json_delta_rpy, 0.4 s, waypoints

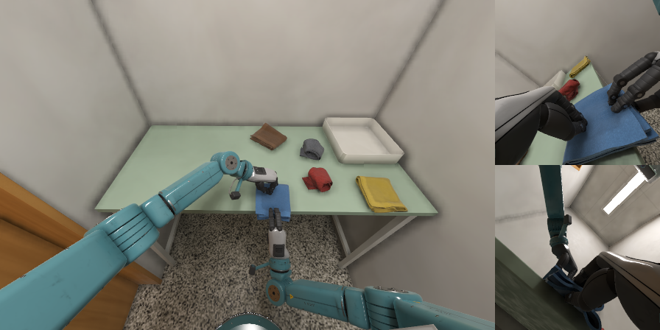R 444 -119 816, 99 -10 -7, 7 0 100, 5, tips 16 31 125, 22 51 126, 5 52 126. L 522 -118 831, 3 -21 -98, -16 96 -22, 0, tips 15 -44 123, 21 -48 125, 7 -48 124. Base. Head -5 46. Camera 148 -7 1365, 69 -6 -72, -9 -100 0

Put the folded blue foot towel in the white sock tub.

{"right": {"position": {"x": 1.5, "y": -0.1, "z": 1.3}, "grip": 0.00, "thumb": {"thumb_x": 3.5, "thumb_y": 36.5, "thumb_z": -16.5}, "index": {"index_x": -3.7, "index_y": -24.2, "index_z": -12.4}, "middle": {"middle_x": -0.1, "middle_y": -11.9, "middle_z": -7.3}}, "left": {"position": {"x": 0.0, "y": 0.5, "z": 3.0}, "rotation": {"roll": 0.5, "pitch": 0.0, "yaw": 0.0}, "thumb": {"thumb_x": 4.0, "thumb_y": -27.5, "thumb_z": -14.4}, "index": {"index_x": -2.9, "index_y": 20.9, "index_z": -10.3}, "middle": {"middle_x": -1.8, "middle_y": 8.5, "middle_z": -5.0}}, "base": {"forward": -0.6, "left": 0.0, "turn_left": 0.0}}
